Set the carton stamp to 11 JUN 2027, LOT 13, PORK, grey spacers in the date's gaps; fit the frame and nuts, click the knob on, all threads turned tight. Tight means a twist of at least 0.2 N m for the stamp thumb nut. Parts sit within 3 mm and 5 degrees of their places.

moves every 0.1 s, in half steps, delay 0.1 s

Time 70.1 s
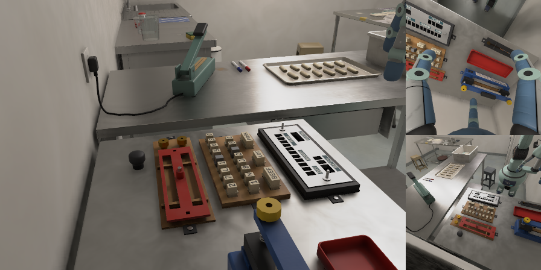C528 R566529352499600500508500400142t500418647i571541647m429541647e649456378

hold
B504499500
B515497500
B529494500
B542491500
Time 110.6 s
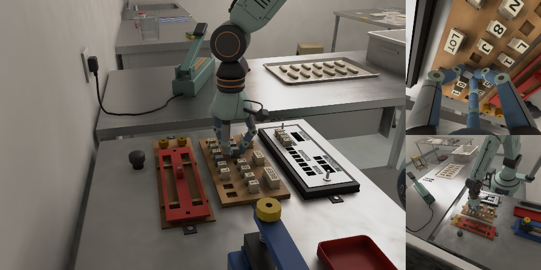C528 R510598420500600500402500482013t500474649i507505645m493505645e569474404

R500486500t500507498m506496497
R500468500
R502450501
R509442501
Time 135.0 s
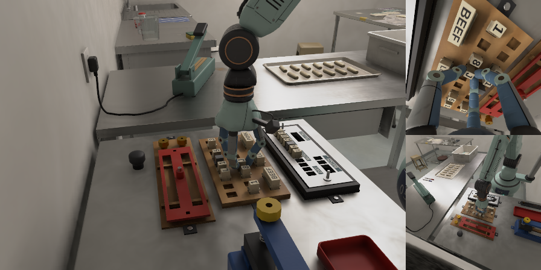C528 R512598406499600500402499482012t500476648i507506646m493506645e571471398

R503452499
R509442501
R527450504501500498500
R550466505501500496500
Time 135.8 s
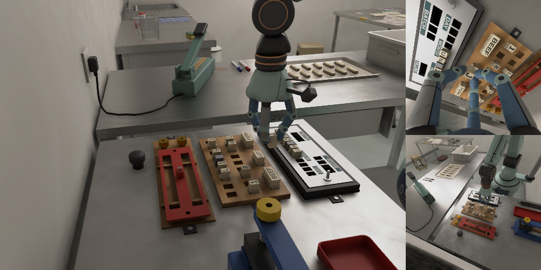C528 R532584408503600501402503482012t500476648i507506646m493506645e589460396

R568512507500500493500
R543520505
R521520502
R506516502501500498500
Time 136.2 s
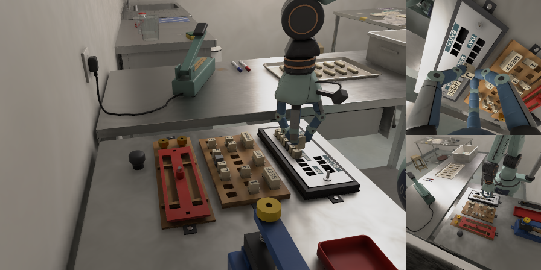C528 R545587409506600501402506482012t500476648i507506646m493506645e595457396

R500510500
R498506499
R498504499
hold
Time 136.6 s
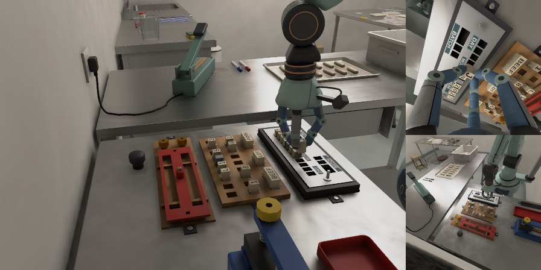C528 R545589409507600502402507482012t500476648i507506646m493506645e594458397

hold
hold
R504508501500498510500
R506516502499496519500
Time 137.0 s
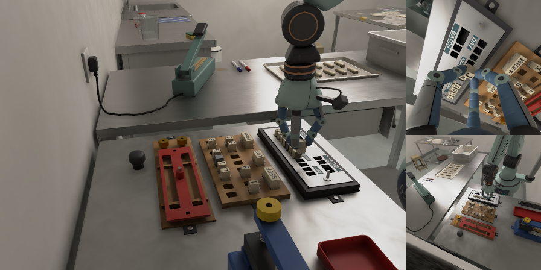C528 R545589409506600502402506482012t500476648i507506646m493506645e593458397

R506518502
R503518499499500504500
R500518500
R500514500
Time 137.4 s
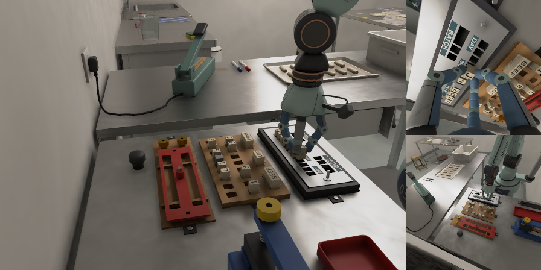C528 R546594409498600501402498481012t500476648i507506646m493506645e593458397

R502514501
R500514500
R500514500
R500512500
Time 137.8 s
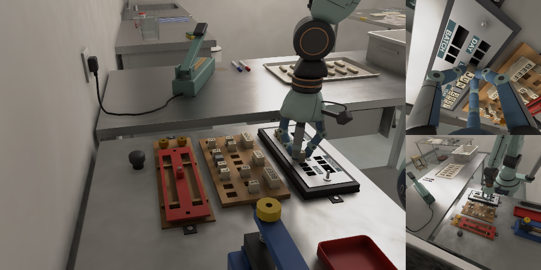C528 R546596409498600501402498481012t500476648i507506646m493506645e591459398

R500508500
hold
hold
Rt500496499i503502500m497502500
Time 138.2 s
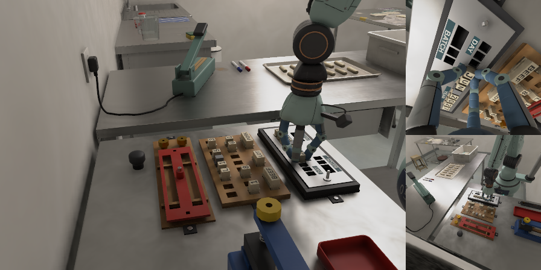C528 R546598409498600501402498481012t500477648i507506646m493506645e590460398

hold
Rt500496499
Rt500495499i503501500m497501500
Rt500494500i504501501m496501501
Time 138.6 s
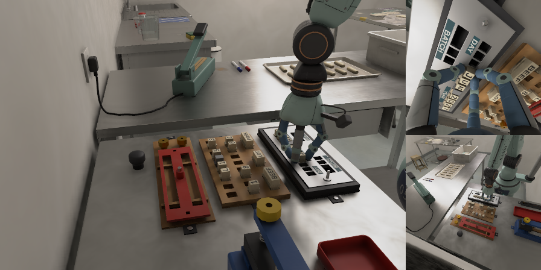C528 R546598409498600501402498481020t500472647i510508645m490508645e589460398

Ri503500501m497500501
Rt500498500
hold
hold
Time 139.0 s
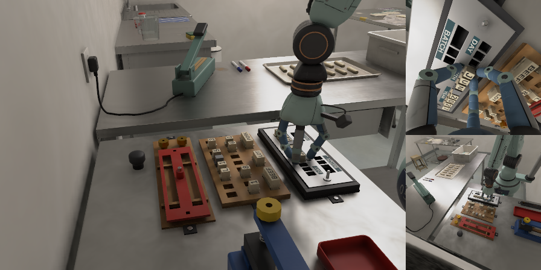C528 R546598409498600501402498481026t500467647i513508646m487508646e590460398

R500486500
R497474501
R488470499
R473474501
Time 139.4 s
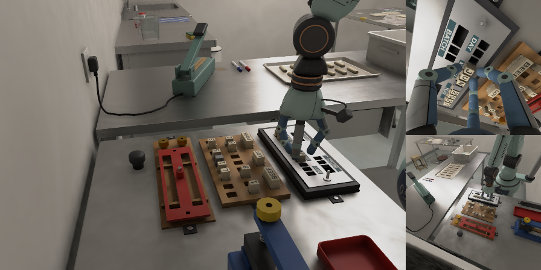C528 R545594409498600501402498481026t500467646i513508646m487508646e592458398

R446484502
R424494501498500499500i500499500
R407498502
R398500503
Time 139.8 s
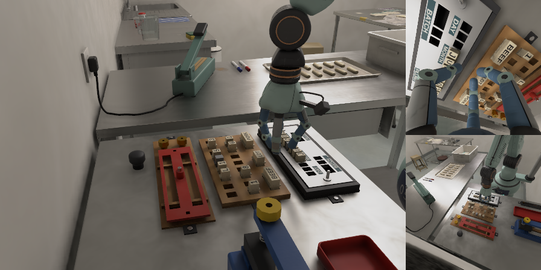C528 R533591410498600501402499481026t500467646i513508646m487508646e589460398

R396500504500502500500
R398502503
R407506502500502500500
R421512502
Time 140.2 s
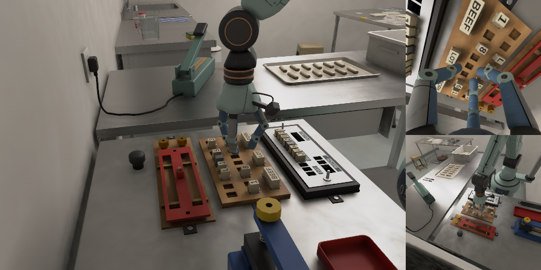C528 R510591411499600501402499482026t500467646i513508646m487508646e576468399

R447520500
R471526500499500502500
R490524500
R497520501
